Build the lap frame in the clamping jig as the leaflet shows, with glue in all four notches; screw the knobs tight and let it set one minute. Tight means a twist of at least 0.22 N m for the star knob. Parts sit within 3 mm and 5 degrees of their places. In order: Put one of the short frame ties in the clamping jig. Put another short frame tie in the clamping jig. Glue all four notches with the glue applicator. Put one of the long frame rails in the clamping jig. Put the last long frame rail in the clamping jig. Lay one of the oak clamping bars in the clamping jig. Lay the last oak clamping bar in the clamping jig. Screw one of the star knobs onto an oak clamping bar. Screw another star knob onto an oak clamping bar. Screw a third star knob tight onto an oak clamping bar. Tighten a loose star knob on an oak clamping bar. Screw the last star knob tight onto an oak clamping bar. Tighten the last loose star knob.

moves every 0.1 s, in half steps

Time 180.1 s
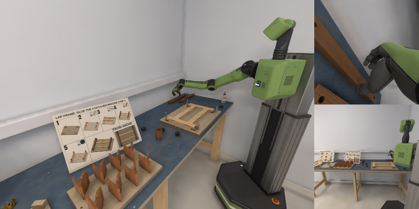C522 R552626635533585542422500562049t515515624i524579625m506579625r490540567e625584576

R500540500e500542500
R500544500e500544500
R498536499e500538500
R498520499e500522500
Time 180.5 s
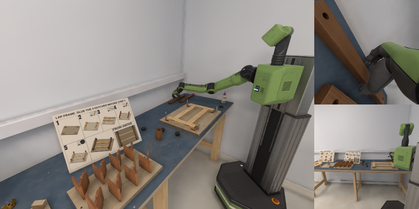C522 R552635635534584542422500562049t515515624i524579625m506579625r490540567e625592576

hold
hold
hold
hold
Rt500505500i500495500m500495500
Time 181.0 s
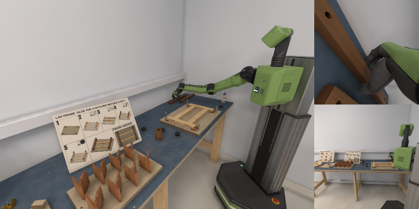C522 R552636635533585542422500562049t515515624i524579625m506579625r490540567e625593576

hold
Rt500505500i500495500m500495500
Rt500504500i500495500m500495500
Rt500504500i500495500m500495500
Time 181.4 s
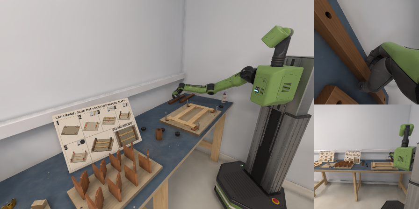C522 R552636635533585542422500562037t515520624i524572625m506572625r490540567e625593576

Rt500504500i500495500m500495500
Rt500504500i500495500m500495500
Rt500504500i500501500m500501500
Rt500504499i500498499m500498499r500500499
Rt501514496i499493498m500493497r500500497
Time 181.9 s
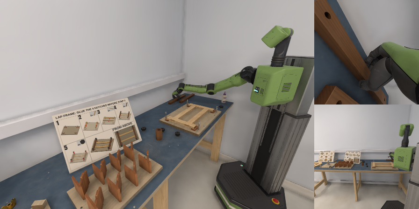C522 R552636635534585542422500562028t515525624i524568625m506568625r490540565e625593576

Rt502522493i498487497m500488496
Rt502524493i498487497m500488496r500500497
Rt502524493m499488496r500500497
Rr500500497
Rt502524492r500500497
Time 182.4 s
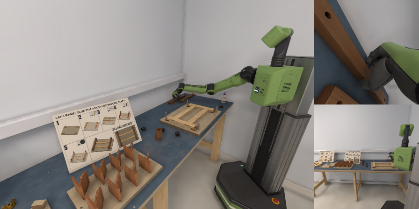C522 R552636635533585542422500562026t515526624i523567625m506567625r490540561e625593576

Rr500500497
hold
Ri499487496r500501498
hold
hold
R502498501r500501498
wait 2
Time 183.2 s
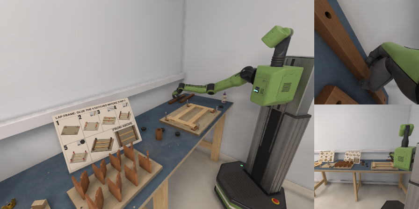C522 R552636635534584542422500562026t515526624i524567625m506567625r490542556e625593576

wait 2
R501490498e502492501
R501476498e502478501
R501460498e502464501
R501448498e500456503
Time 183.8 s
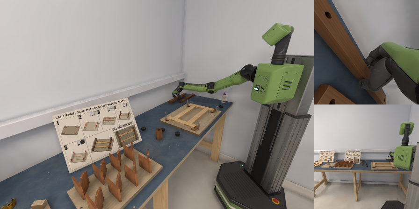C522 R552631635534584542422500562026t515526624i524567625m506567625r490542556e625589576

R501442498e500452503
R500444500e499452502
R500450500e500454500
R501454498e500456500
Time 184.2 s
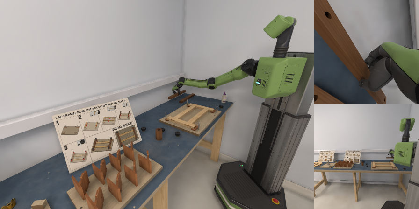C522 R552620636534584542422500563026t515526624i524567625m506567625r490542556e625578576

R501452498e502456501
R501450498e502456501
R501450498e500454500
R501456498e500456500
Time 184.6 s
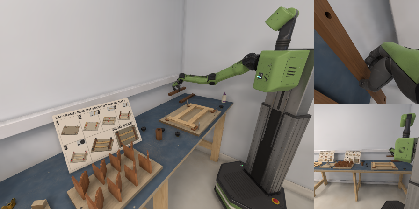C522 R552610635534584542422500563026t515526624i524567625m506567625r490542556e625569576

R501470498e501462498
R501486498
hold
hold
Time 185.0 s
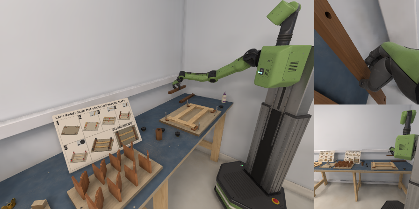C522 R553606635534584542422500562026t515526624i524567625m506567625r490542556e625564576

hold
hold
R491498476501492498500
R483500447499484494500
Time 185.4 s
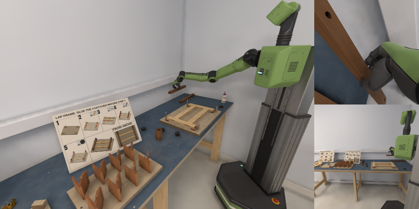C522 R552606634533584543421501561026t515526624i524567625m506567625r490542556e625564576

R474504418499478492500
R470504400497472490500
R470506384497466490500
R470504377497464490500
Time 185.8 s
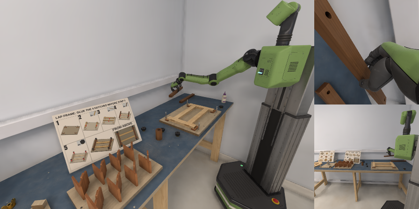C522 R546607617531583547412506547026t515526624i524567625m506567625r490542556e626571571

R473502374498462493500
R477502372496462495500
R481502373495462496500
R484500372495464496500
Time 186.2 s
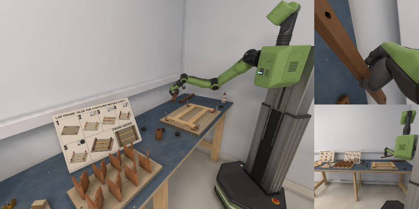C522 R540608588519583553402511517026t515526624i524567625m506567625r490542556e626579562

R487498372496462499500
R489496369494462501500
R493494370494462501500
R496492369495462504500
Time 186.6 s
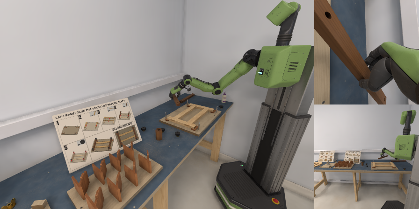C522 R537608561504584554401511489026t515526624i524567625m506567625r490542556e627586550

R499490372495462504500
R502488371494462505500
R507488372495462506500
R509488372495464506500
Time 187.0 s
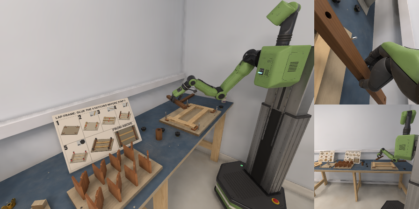C522 R536606538488586550407507465026t515526624i524567625m506567625r490542556e628592536

R513486374492466507500
R517488375492466507500
R523494374492464507500
R525504381495464506500
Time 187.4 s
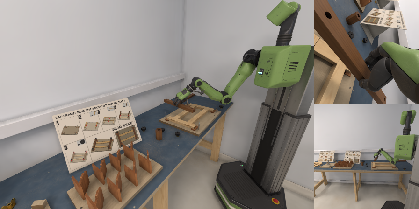C522 R538603511471587541419501442026t515526624i524567625m506567625r490542556e632596519

R522524404499468504500
R517542430505474504500
R511548458506482502500
R507542480506488502500
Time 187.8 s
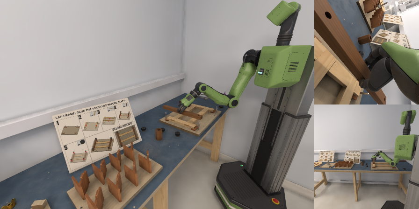C522 R542610492460585534433499425026t515526624i524567625m506567625r490542556e639599508

R503524492
R502508497
hold
R501498498
hold
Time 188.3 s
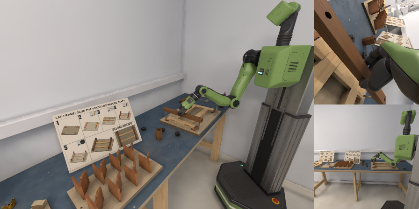C522 R542614491459584535436500423026t515526624i524567625m506567625r490542556e641600507

hold
R501486498
R501476498
R503472500
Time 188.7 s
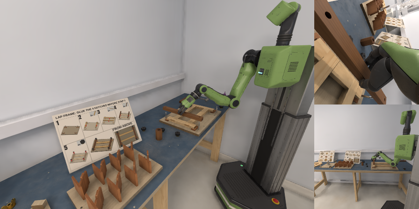C522 R543611491459584534436500423026t515526624i524567625m506567625r490542556e640599507

R503476500500500500500
R501484498
R500494500
R500498500
hold
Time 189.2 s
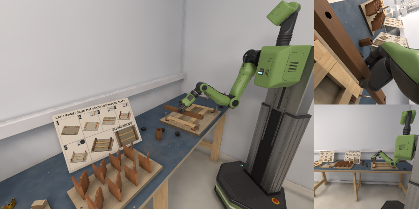C522 R543608491459584534436500423026t515526624i524567625m506567625r490542556e639599507

R500500500
R500510500e500510500
R502524501e500524500
R502532501e500534500
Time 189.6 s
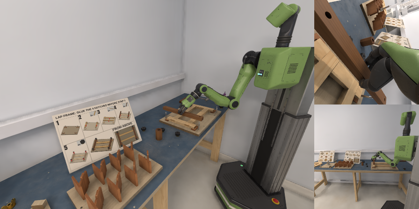C522 R543612491459584534436500423026t515526624i524567625m506567625r490542556e639601507

R500528500e498532499
R500516500e498520499
hold
hold
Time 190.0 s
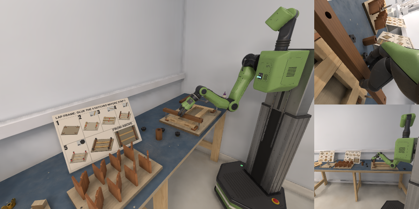C522 R543615491459584534436500423026t515526624i524567625m506567625r490542556e639606507

hold
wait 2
R501500498
R501502498
R501504498
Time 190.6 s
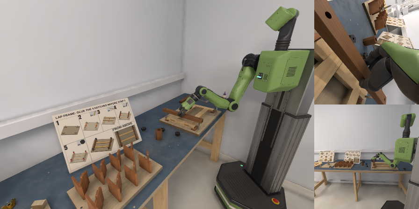C522 R543615491459584534436500423026t515526624i524567625m506567625r490542556e639606507

hold
R500502500
hold
R503500500t501524492m500488495r500501500
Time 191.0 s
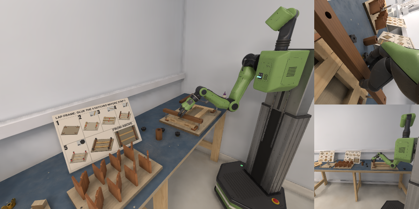C522 R543616491459584534436500423026t515526624i524567625m506567625r490542556e640606507

R503500500
R502500501
R499500502503500500500
R497502500
R497500498500500500500
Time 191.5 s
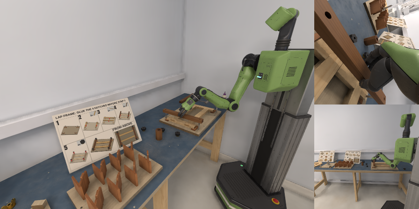C522 R543617491459584535437501423026t515526624i524567625m506567625r490543556e640606507

R500500497
R501502498
R503504500
hold
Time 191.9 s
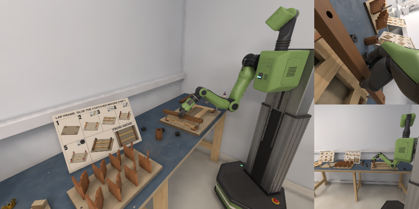C522 R543617491459584534437501423026t515526624i524567625m506567625r490543556e640606507

hold
hold
R502492501498500506500
R502486501497500510500
R503486500498500509500
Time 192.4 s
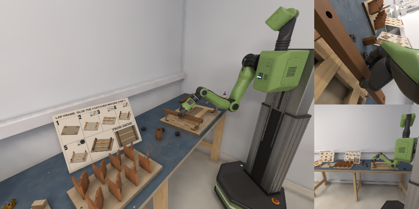C522 R543616491456583534436498423026t515526624i524567625m506567625r490543556e641606507

R501490498
R500494500
hold
hold
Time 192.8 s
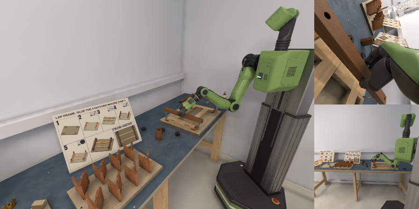C522 R543615491454582534436496423026t515526624i524567625m506567625r490543556e642606507

hold
R500500500500502497500
R500502500499502492500
R500504500t503524492
R500504500
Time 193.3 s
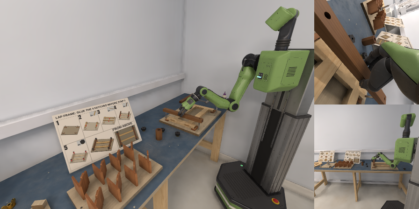C522 R543615491458584534436498423026t515526624i524567625m506567625r490543556e640606507

R500502500
R500502500
R501502498
hold
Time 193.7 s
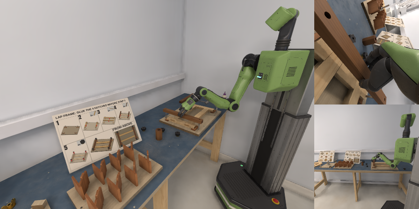C522 R543616491458584534436498424026t515526624i524567625m506567625r490543556e640606507

R503500500
R500500503
hold
R497500500500500500500
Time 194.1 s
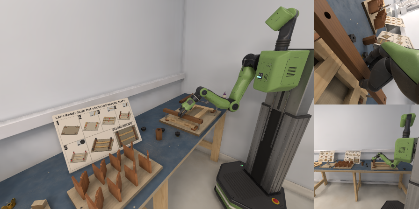C522 R543617491458584534435498424026t515526624i524567625m506567625r490543556e641606507

R497500498
R498500496
R501502498
R503502500
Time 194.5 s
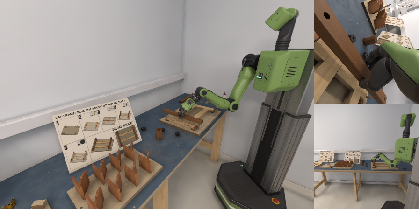C522 R542617491458584534436498423026t515526624i524567625m506567625r490543556e640606507

R503502502
R502500501
hold
hold
R500504500
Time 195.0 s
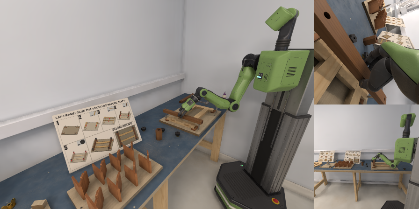C522 R543617491458584534436498424026t515526624i524567625m506567625r490543556e641606507

R500516500e500518500
R500532500e500534500
R502540501e500542500
R500532500e500536500
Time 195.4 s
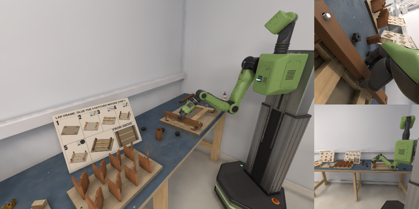C522 R543624491458584534436498424026t515526624i524567625m506567625r490543556e641612507

R500518500e500524500
hold
hold
hold
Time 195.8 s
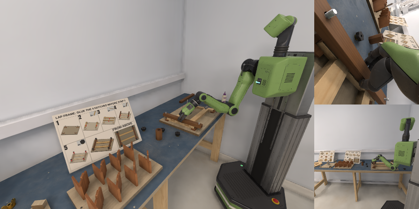C522 R543626491458584534436498424026t515526624i524567625m506567625r490543556e641615507

hold
Rt502517495i499491497m500492497
Rt500505499i500497499m500497499
R502498501t500499500i500501500m500501500
Rt500498500i500502500m500502500
R500498500t500497500i500503500m500503500
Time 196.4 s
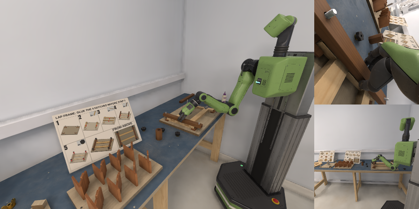C522 R543626491458584534436499424030t515523624i524569625m506569625r490543556e641615507

R500496500t500496500i500504500m500504500
Rt500494500i500507500m500507500r500498505
Rr500499505
Rr500499505
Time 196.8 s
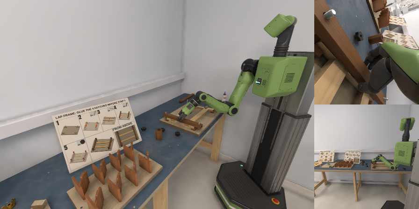C522 R543625491458584534436498424044t515517624i524576625m507576625r490542560e640615507

Rr500499505
Rr500499505
hold
hold
R498502499
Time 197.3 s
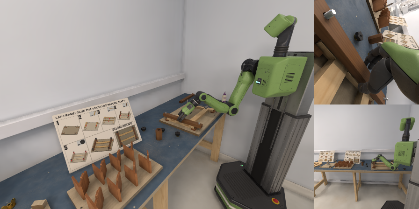C522 R543625491458584534436498424045t515517624i524576625m507577625r490541566e640615507

hold
R500500500
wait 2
R500498500
R500488500e500488500
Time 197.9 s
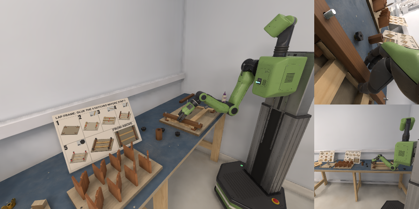C522 R543625491458584534436499424045t515517624i524576625m507577625r490541566e640615507

R500476500e500474500
R500462500e500462500
R500454500e498458499
R500446500e496456499
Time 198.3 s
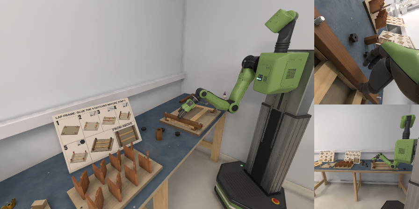C522 R543618491458584534436498424045t515517624i524576625m507577625r490541566e640608507

R500452500e498458499
R500458500e500458500
R500460500e500458500
R501458498e500458500
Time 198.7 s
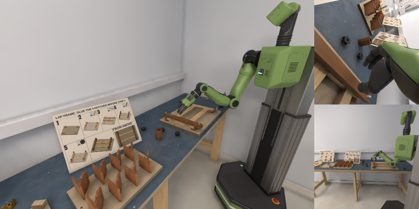C522 R543608491458584534436498424045t515517624i524576625m507577625r490541566e640599507

R500456500e500458500
R500456500e500458500
R500458500e500458500
R500460500e503458500
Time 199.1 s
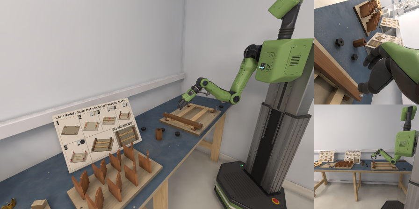C522 R543599491458584534436498424045t515517624i524576625m507577625r490541566e640590507

R500460500e503458500
R500458500e500458500
R500458500e500460500
R500460500e500460500
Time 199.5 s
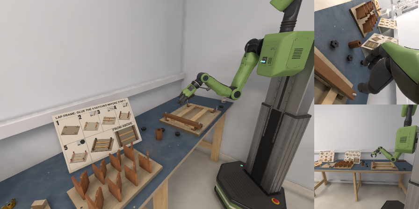C522 R543590491458584534436498424045t515517624i524576625m507577625r490541566e640581507

R500468500e504460501
R500478500e507468500
hold
hold
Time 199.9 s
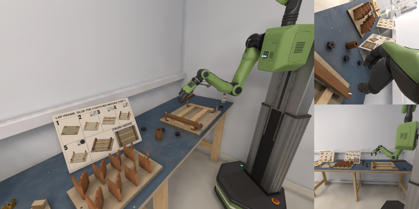C522 R543585491458584534435498424045t515517624i524576625m507577625r490541566e640574507

hold
hold
hold
B500500498
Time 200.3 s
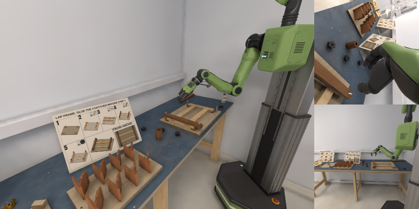C522 R543585491458584534435498424045t515517624i524576625m507577625r490541566e640575507

B500500490
B500500480
R500500500 B500500477
B500500485
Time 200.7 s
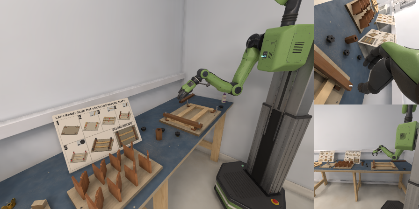C522 R543585499460584536432498427045t515517624i524576625m507577625r490541566e642575510

hold
hold
hold
hold
